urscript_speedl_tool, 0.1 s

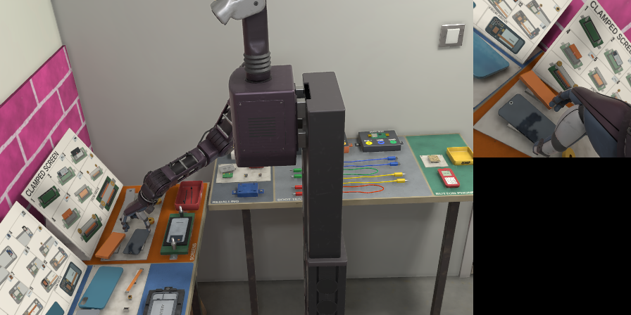R -406 1020 1302, 0 100 0, -98 0 19, 62, tips 12 2 105, 20 77 106, 5 76 105, -8 33 55, -18 33 50. Base. Camera 1072, -4 51 86, 100 8 0

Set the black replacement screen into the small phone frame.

speedl(in_tool([0.041, 0.008, 0.060, 0.00, 0.00, 0.00]), a=5)
rq_move(59)
set_thumb([0.000, 0.000, 0.000])
set_index([0.000, 0.000, 0.000])
set_middle([0.000, 0.000, 0.000])
set_ring([0.000, 0.000, 0.000])
set_little([0.000, 0.000, 0.000])
set_base([0.000, 0.000, 0.00])
